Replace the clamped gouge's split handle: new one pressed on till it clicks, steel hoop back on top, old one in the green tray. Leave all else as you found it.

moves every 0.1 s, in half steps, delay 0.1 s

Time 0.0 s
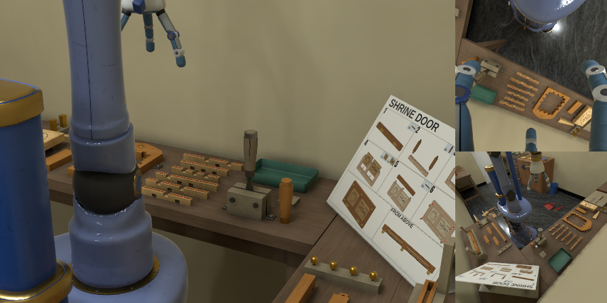C522 R463583571500600500412500548142t500418647i571541647m429541647e455532491

hold
B503500500
B512501500
B522502500
B532503500
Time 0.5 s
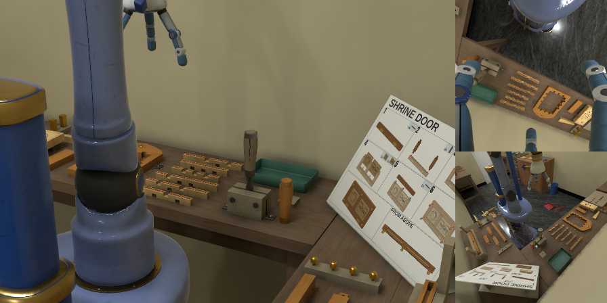C522 R465583575500600500412500548142t500418647i571541647m429541647e456532495

B538504500
B540504501
B538504501
B533503500
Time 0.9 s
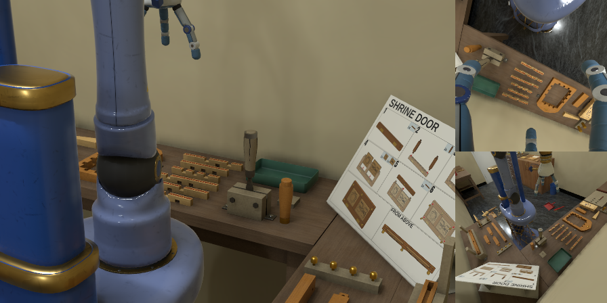C522 R471583590500600500412500548142t500418647i571541647m429541647e463532510

B525502500
B514501500
hold
hold
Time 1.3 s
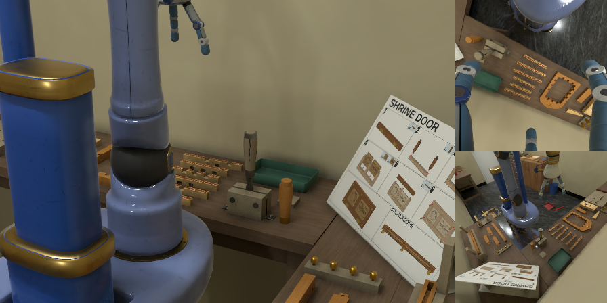C522 R474583596500600499412500548142t500418647i571541647m429541647e465532516

hold
hold
hold
R501500499
R511506500t500506500i495497500m505497500
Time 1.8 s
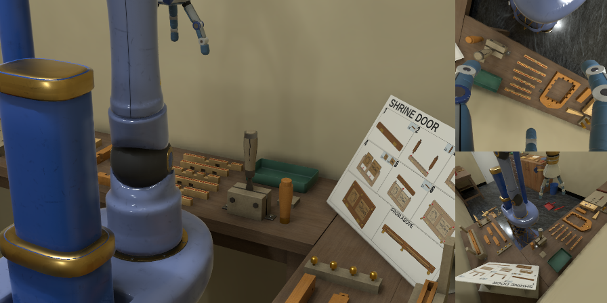C522 R474583596500600500412500548142t500418647i571541647m429541647e465532516

R524514499t500512500i490494500m510494500
R548526497t500511500i490494500m510494500
R568536494t500509499i491495499m509495499
R582544494t500506500i491495500m509495500
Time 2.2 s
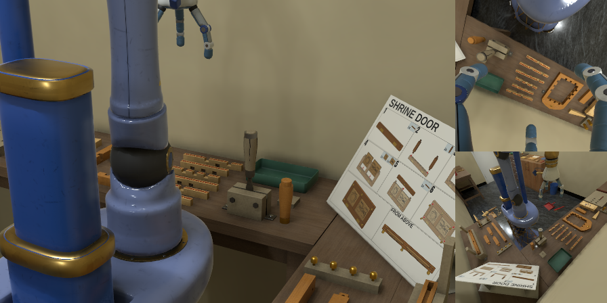C522 R481587596500600500412500548123t500430647i560535647m440535647e466532516

R585548494t500505500i490495500m510495500
R588548494t500506500i490494500m510494500
R588550494t500507500i490494500m510494500
R583554496t500508500i490494500m510494500
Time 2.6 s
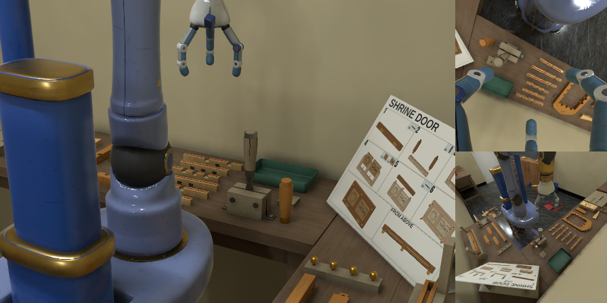C522 R499597595499600499412499548100t500438647i549528647m451528647e468532521

R575560496t500508500i490494500m510494500
R562566497t500508500i490494500m510494500
R549574496t500508500i490494500m510494500
R534580497t500508500i494497500m509495500
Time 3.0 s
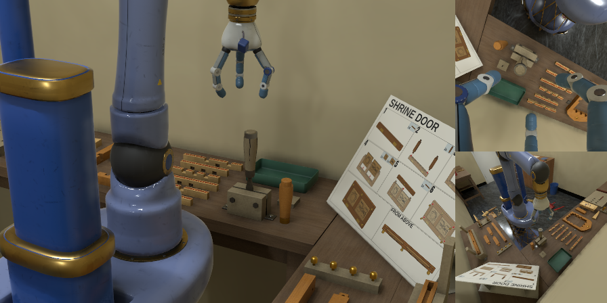C522 R513610594499600499412499548075t500448647i537521647m463521647e471532527

R520580500t500511500i495497500m505497500
R508572500t500512500i496498500m503498500
R503562500t500508500i499499500
R500556500t500506498i490494497m510494497
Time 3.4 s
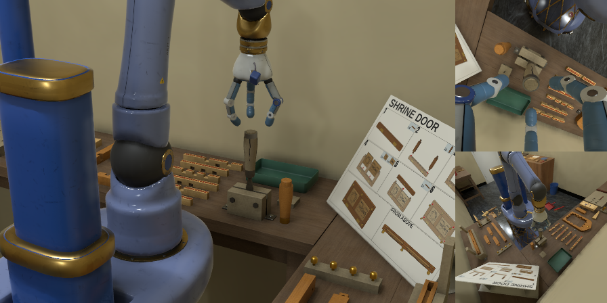C522 R517626594499600499412500548057t500461647i531518647m470517647e474533533

R500552500501500499500t500502500i499499500m501500500
R500544500t500505499i494497498m505497498
R499532501t500502501i503502501m496503501
R499518501i503502501
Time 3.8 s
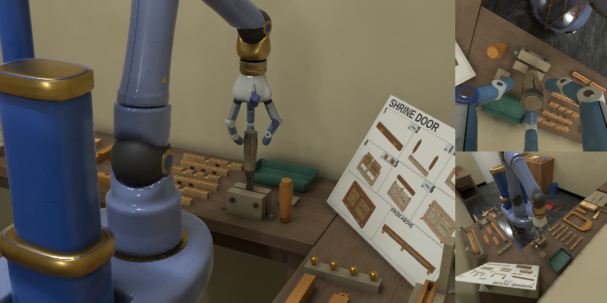C522 R517637594500600500412500548046t500466646i526515645m475515645e475534536

Rm496502501
hold
hold
Rt500505500i495497500m504498500
hold
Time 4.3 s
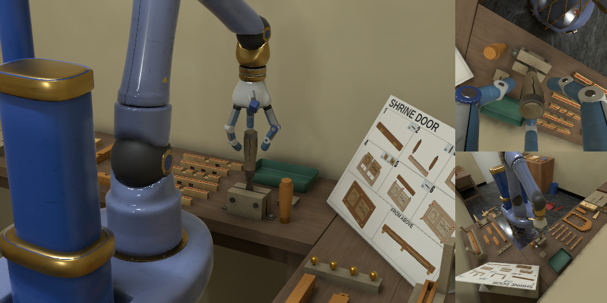C522 R517638594500600500412500548049t500468647i528516647m471516646e476534537

Rt500505500m504498500
Rt500505500i495497500m504498500
Rt500505500i495497500m504498500
Rt500505500i495497500m504498500
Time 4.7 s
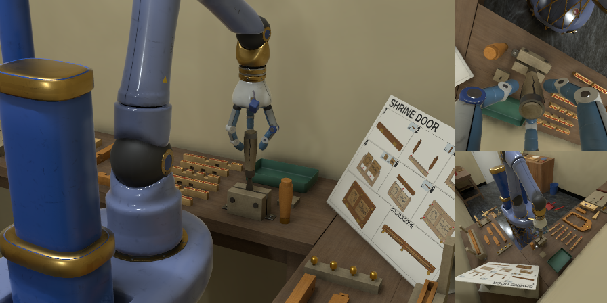C522 R517638594500600500412500548038t500474647i523513647m476514646e476534537

Rt500505500i495497500m504498500
Rt500505500i495497500m504498500
Rt500503500i500500499m504497500
Rt500500499i500500499m501499500
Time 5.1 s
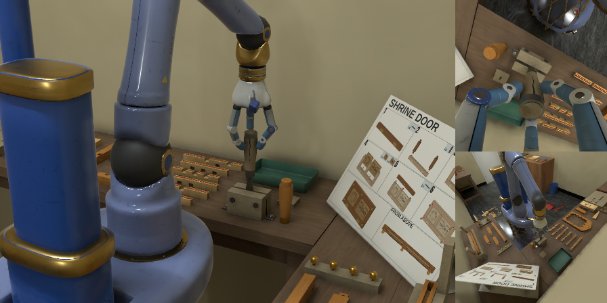C522 R517638594500600500412500548029t500478647i520512647m481512647e476534537

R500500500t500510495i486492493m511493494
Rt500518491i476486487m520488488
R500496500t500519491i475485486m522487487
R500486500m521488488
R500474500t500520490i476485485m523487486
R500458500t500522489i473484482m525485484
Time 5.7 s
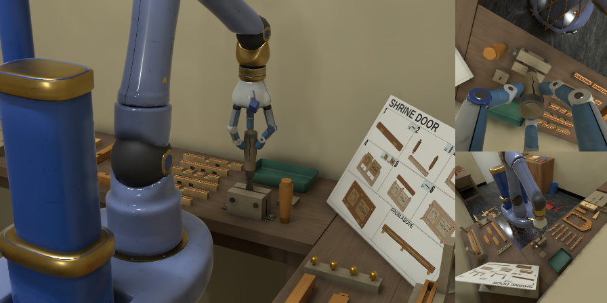C522 R517637594500600500412500548025t500480646i518510647m482511646e475534536

R503450500t500518492i478487487m521487488
R507438504t500520490i478487486m522485486
R528440514t500523488i476487484m524482483
R558458530t500525486i473486482m527479480
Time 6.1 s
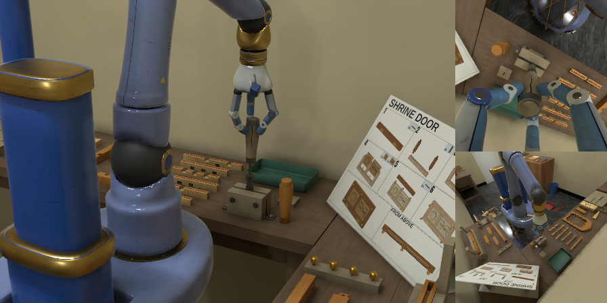C522 R518625594500600500412500548024t500479646i516508645m482513646e474533533

R582488542t500526486i473486482m528478479
R589512547
R578536538m527477479
R561560530
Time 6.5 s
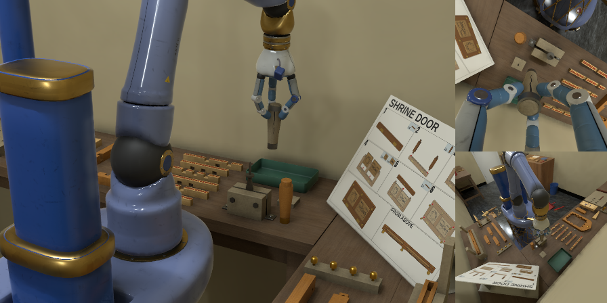C522 R534624603499600500412500548024t500479646i515508645m482513646e483538547

R540576520
R521582510
R508584503
R503582500i474487483m527476479
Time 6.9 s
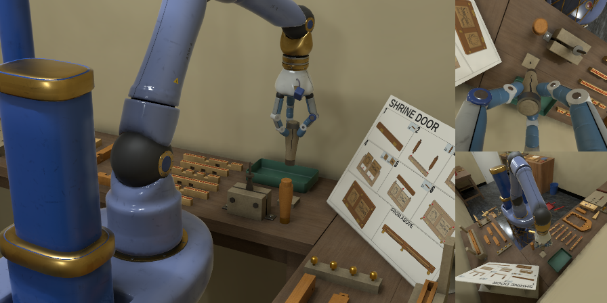C522 R542639607499600499412500548024t500479646i515508645m482513646e490544555

R499570499
R497550500
R497528500
R500512500i474487483m527475478
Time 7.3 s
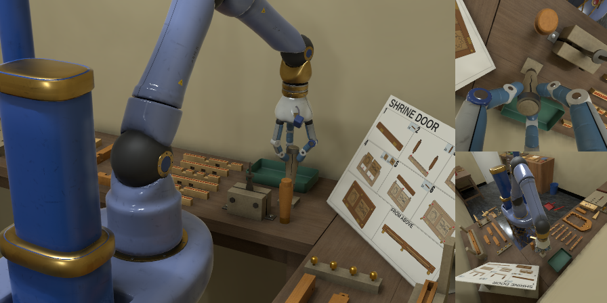C522 R542653607500600500412500548024t500479646i515508645m482512646e492546559

hold
hold
Ri475488484m527476478
R499498499501500499500
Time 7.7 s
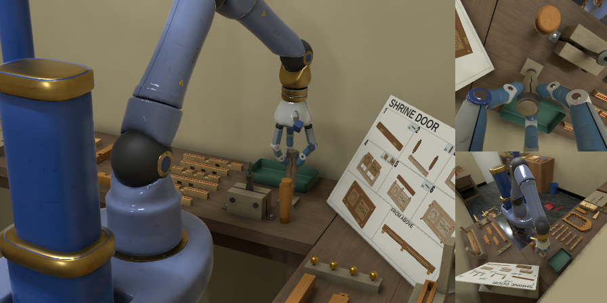C522 R542653607500600500412500548024t500479646i513509645m480511646e492547559

R493496496501500496500i477487485
R492498494501500493500
R494504497e486498503
R500508500t499527485i479486486
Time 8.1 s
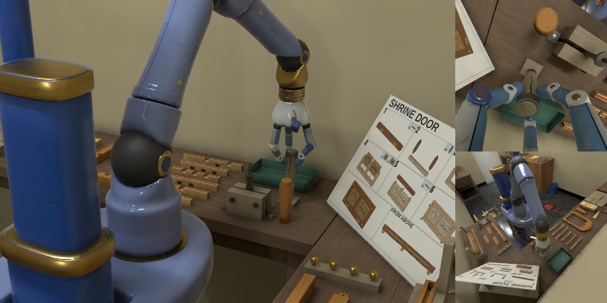C522 R541653606503600501412502548024t500479646i512509645m479510646e490545558

R500510500
R500510500
R500512500t499527485i480486487m530477477
R500512500
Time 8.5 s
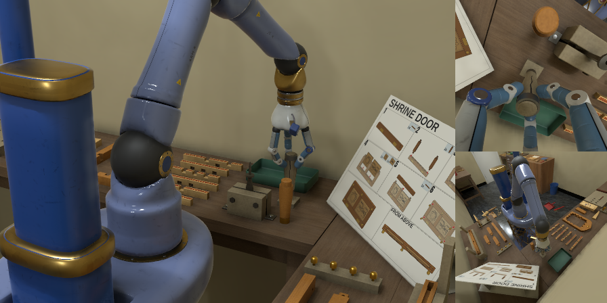C522 R541656606503600501412502548024t500479646i513509645m479510646e490546559

R499512499
R499510499
R500506500
R501504501t499527485i481486488
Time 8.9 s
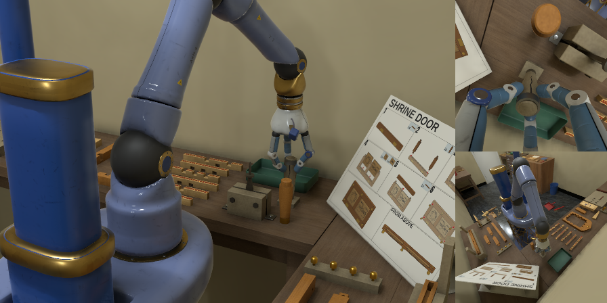C522 R541658606503600501412502548024t500479646i513509645m479510646e491547560

R500504500
R500504500
R500500500t499527485i482486488
Rt499527485m530478477
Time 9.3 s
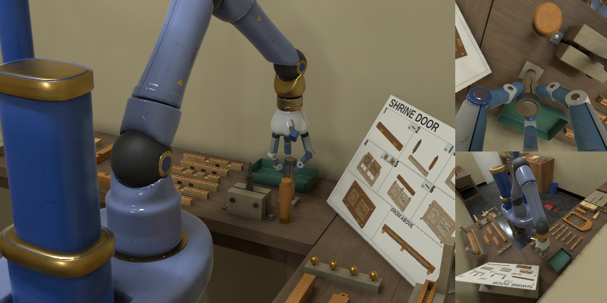C522 R541658606503600501412502548024t500479646i513509645m479510646e491547560

Rt499527485
Rt499527485i483487489
Rt498527485
Rt498527485
Rt499521489i487490492m524483484
Rt500507497i495496498m509493496
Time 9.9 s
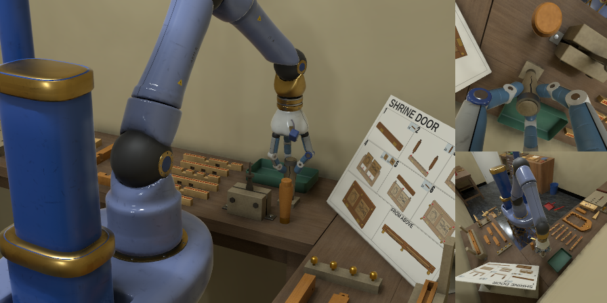C522 R541658606503600501412502548024t500479646i513509645m479511646e491547560

Rt500499500i501500500m499500500
Rt500499500i501501500m499500500
Rt500499500i501501500m499500500
Rt500498500i502501500m499500500
Rt500495500i507503500m496502500
Rt500490499i512506500m491506499
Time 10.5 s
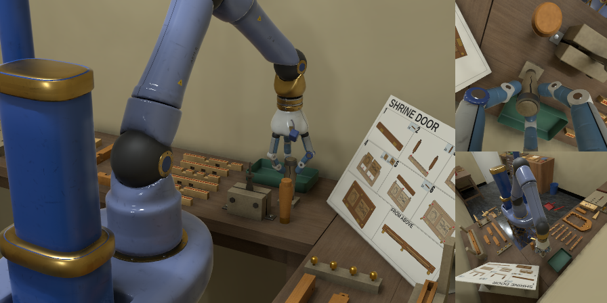C522 R541658606503600501412502548032t500475647i517511646m476513647e491547560

Rt500493500m493505500
Rm497502500
R500498500m501500500
R500488500i502501501
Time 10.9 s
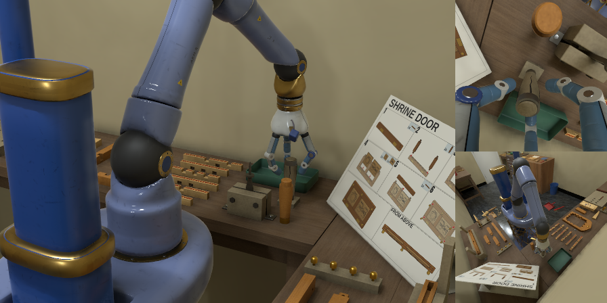C522 R541658606503600501412502548049t500468647i527516646m470517647e491547560

R500476500
R500456500500498500500
R499438496499496501500
R497436475499494501500
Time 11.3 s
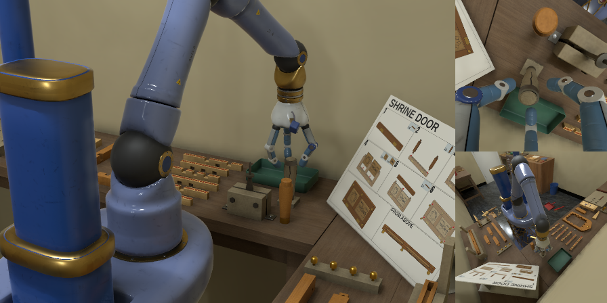C522 R541650606503600501412502547049t500468647i528517647m471516646e489544556

R493448448500490503500
R489470424499486504500
R489492412497484503500
R490516422497486503500
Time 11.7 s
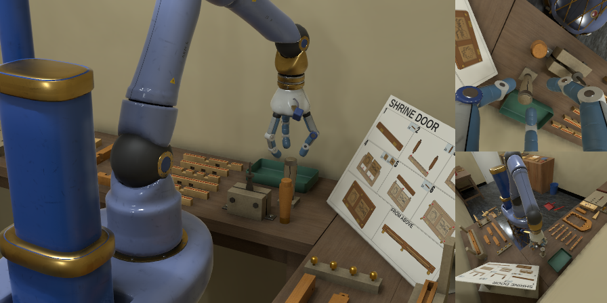C522 R539643592502600501408501539049t500468647i528517647m471516646e485538545

R490532439497488503500
R494534466499490501500
R499528484499494501500
R500516497
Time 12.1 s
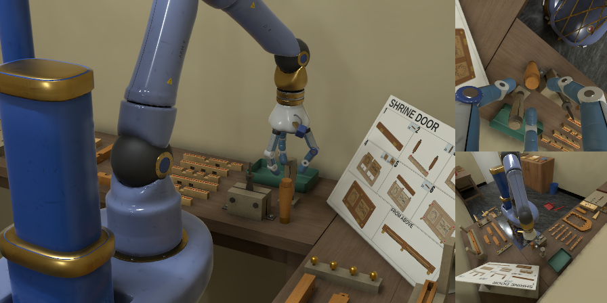C522 R537649583500600500405500532049t500468647i528517647m471516646e486538543

hold
hold
hold
R500510500
R499524499
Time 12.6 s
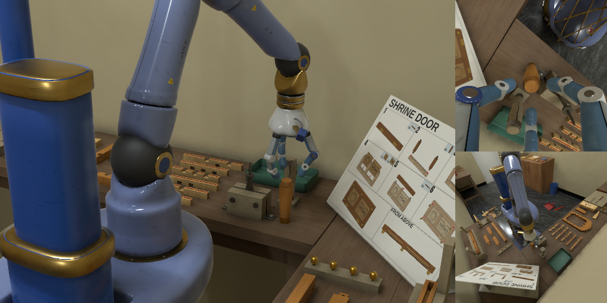C522 R538650583500600500405500532049t500468647i528517647m471516646e486538544

R499540499
R501548499
R501544499
R500532500
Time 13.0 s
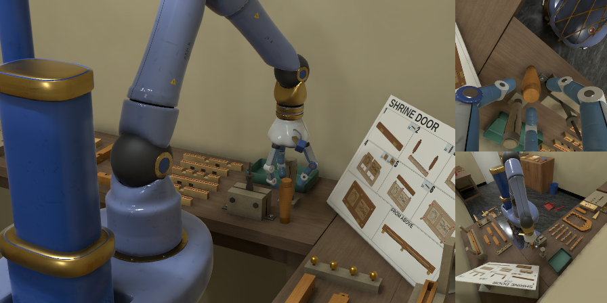C522 R537659583500600500405500532049t500468647i528517647m471516646e490541548

R499516501
R500506500
hold
hold
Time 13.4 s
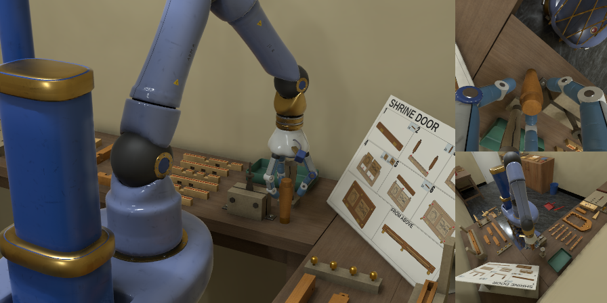C522 R537662583500600500405500532049t500468647i528517647m471516646e491541549

Rt500503500i497498500m502499500
Rt500506500i495497500m504498500
Rm504498500
Rt500506500i495497500m504498500
Rt500506500i495497500m504498500
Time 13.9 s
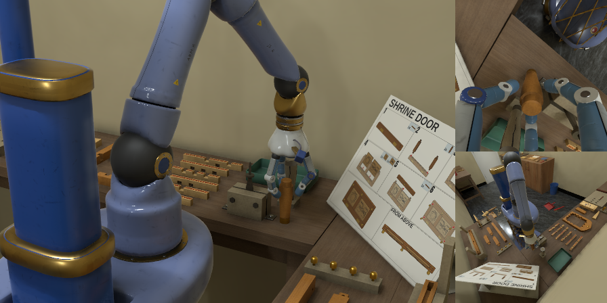C522 R537662583500600500405500532038t500474647i523514647m475514646e491541549

Rt500506500i495497500m504498500
Rt500506500i495497500m504498500
Rt500506500i495497500m504498500
Rt500500499i499499499m501499500
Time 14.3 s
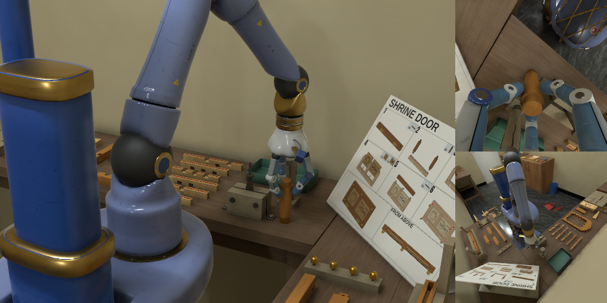C522 R537662583500600500405500532028t500480647i519511648m479513647e491541549

Rt500509495i487492493m511493494
Rt500519490i476486485m523486487
Rt500526486i469482478m531483480
R500496500m530483480
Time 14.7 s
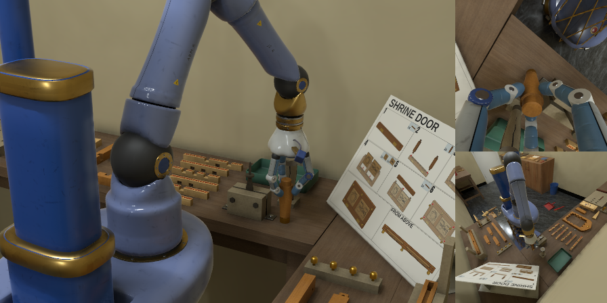C522 R537662583500600500405500532024t500482646i517510646m480511646e491541549

R500486500t500519491i476486485m523487487
R500472500t500516492i478487487m521488489
R500446500m521488488
R500422500
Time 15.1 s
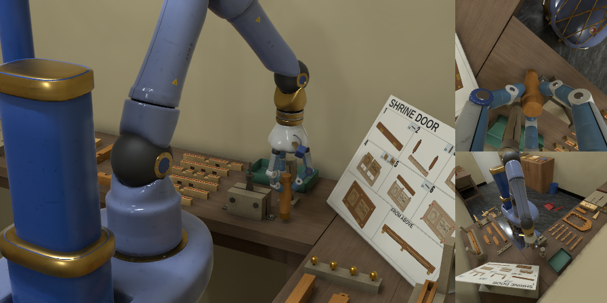C522 R537656583500600500405500532025t500482646i517510646m480512646e488539546

R499404499t500518491i476486485m523487487
R497396500t500520489i474484482m526485484
R487396507t500523488i471483480m528484482
R472402514t500524486i470482478m530483480
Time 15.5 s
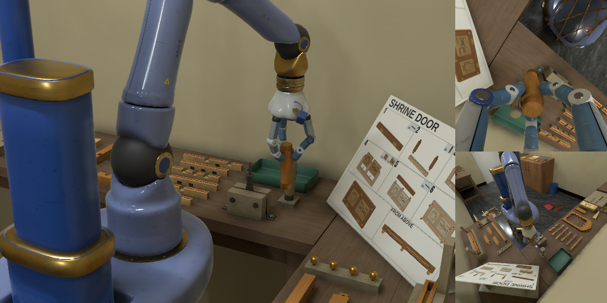C522 R536635583500600500405500532024t500482646i517510646m480511646e481535536

R451424527
R432446537
R425476541
R428498538
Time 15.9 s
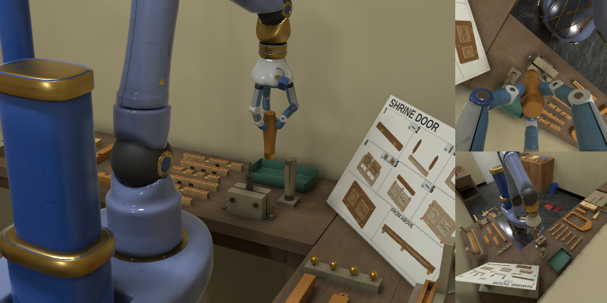C522 R524623590501600500405501532024t500482646i517510646m481512646e474533531

R452514525
R477520511t500521489i472484482m527485483
R494516503t500520490i474485483m526485485
Rt500516492i478487487m521488488
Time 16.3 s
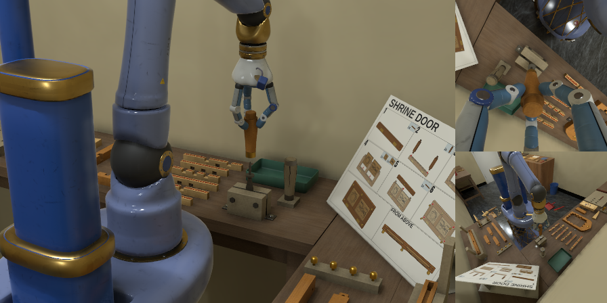C522 R517626593500600500405500532024t500482646i517510646m480512646e474533531

hold
Rm522488488
hold
R501504499501500501500
R501508499
R501510499501500501500
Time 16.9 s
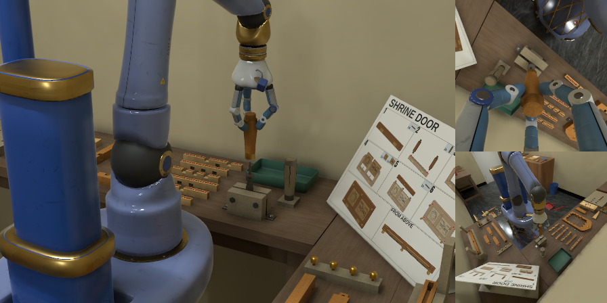C522 R517627593499600500405499532025t500482646i517510646m480512646e474533531

R501512499
R501512499
R500512500
R500510500
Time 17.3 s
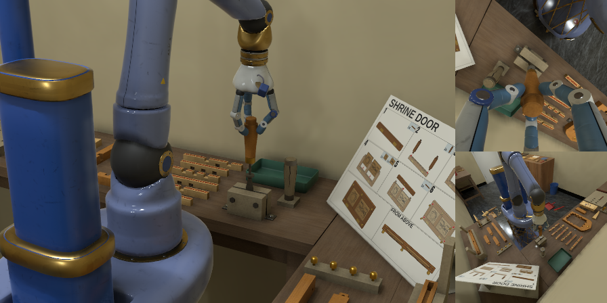C522 R518629593499600501405499532025t500482646i517510646m480512646e475533532

R500510500
R500510500
R500512500
R500512500
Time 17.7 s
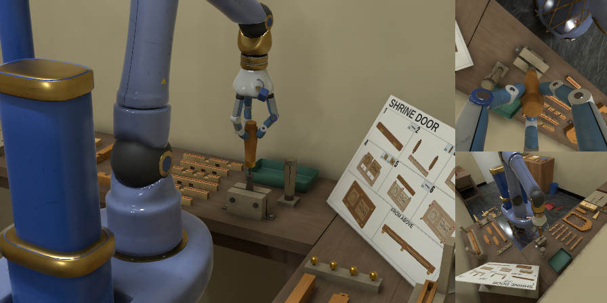C522 R517632593499600501405499532025t500482646i517510646m480512646e475534533

R500510500
R500510500
R500512500
R500512500
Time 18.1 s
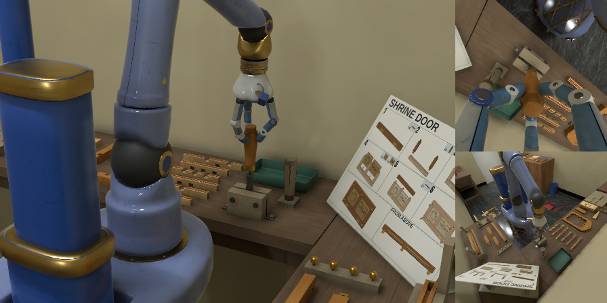C522 R517634593499600501405499532025t500482646i517510646m480512646e476534534

R500510500
R500510500
R500510500
R500508500
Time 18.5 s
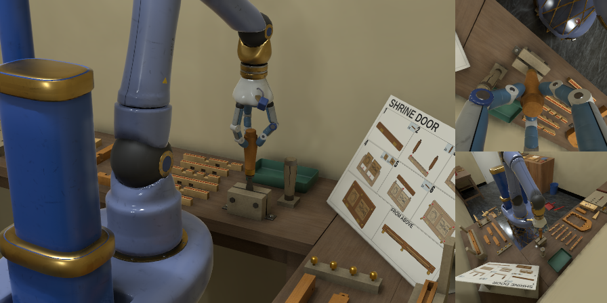C522 R517637593499600501405499532025t500482646i517510646m480512646e476534535

R500510500t500519490i474486484m525486485
R500514500t500521489i472485482m528485483
R500500500t500523487i469483479m530483480
R500498500
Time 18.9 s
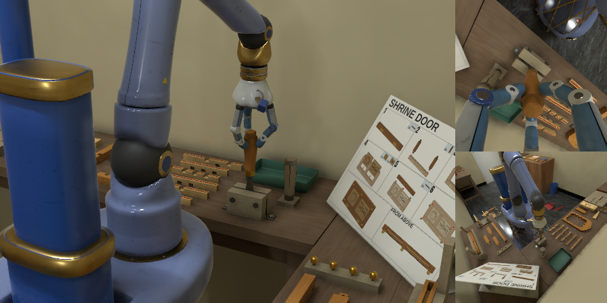C522 R517637593499600501405499532024t500482646i517510646m481512646e476534535

Ri470482479m529483481
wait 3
R500498500t500520489i474485483m525485485
R500496500t500517492i478487487m521488489
hold
Rt500518491i476486486m523487487
Rt500521488i473485482m526485484
Rt500523487i471483480m528484482
Rt500519490i476486485m523487486
Rt500506497i491495496m508495496
Rt500499500i501500500m499500500
Rt500498500i501501500m499501500
Rt500498500i501501500m499501500
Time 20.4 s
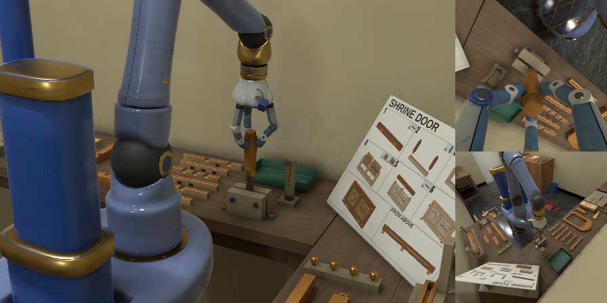C522 R517637593499600501405499532029t500480646i520512647m478513646e476534535

Rt500498500i501501500m499501500
Rt500494500i505503500m495503500
Rt500489500i508505499m492505500
Ri507504500m493503500
Rm497501500
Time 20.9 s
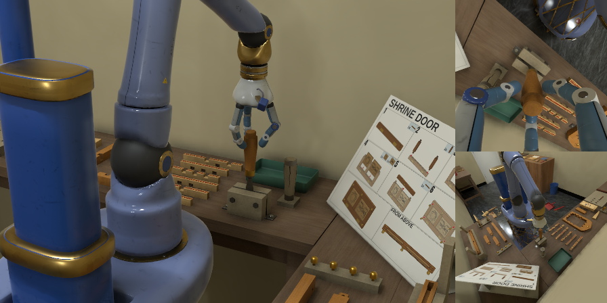C522 R517637593499600501405499532043t500471646i525515646m473516646e476534535

R500498500
R499486499i501500500m501500500
R500470500
R500444500500502500500
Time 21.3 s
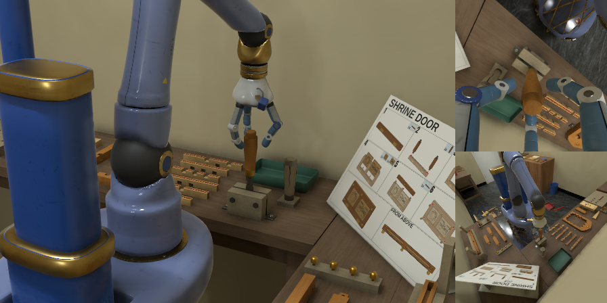C522 R517635593499600501405499532049t500468646i528516647m471517646e475534534

R508426503500504500500
R538434518500508500500
R572462538497512500500
R591498551497516500500
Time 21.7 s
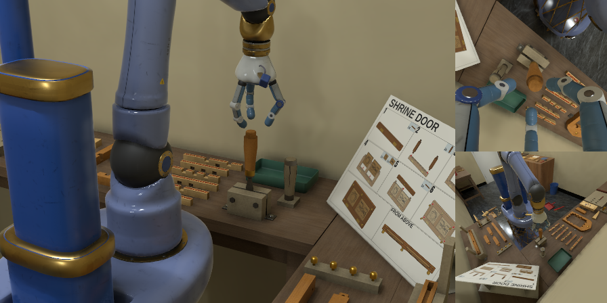C522 R522622596499600501407499536049t500468646i528516647m472517646e477534536

R589526549500516500500
R572554538501512499500
R552576527500510497500
R531590514500508497500
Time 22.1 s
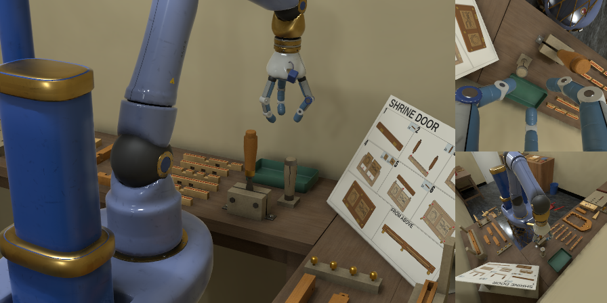C522 R539628605499600500410499544049t500468646i528516647m472517646e487541550

R514594506
R504586501501502499500
R500574500501502499500
R500556500
